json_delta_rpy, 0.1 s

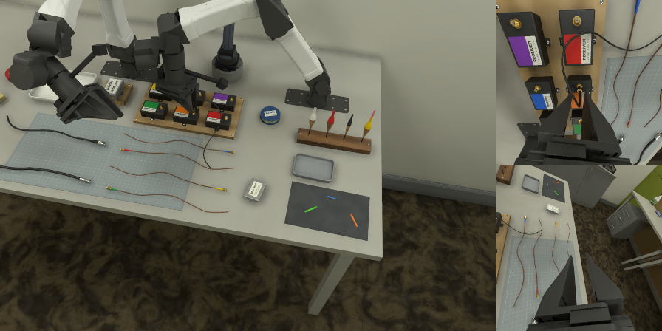R 422 -171 216, 39 77 -51, 81 -2 58, 24. L 226 -53 59, 1 -1 -100, 97 -24 1, 20. Camera 1002 211 928, -57 -7 -82, -18 98 4

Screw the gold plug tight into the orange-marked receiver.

{"left": {"position": {"x": 0.1, "y": 0.7, "z": -0.8}, "rotation": {"roll": 0.0, "pitch": 0.1, "yaw": 12.7}}}
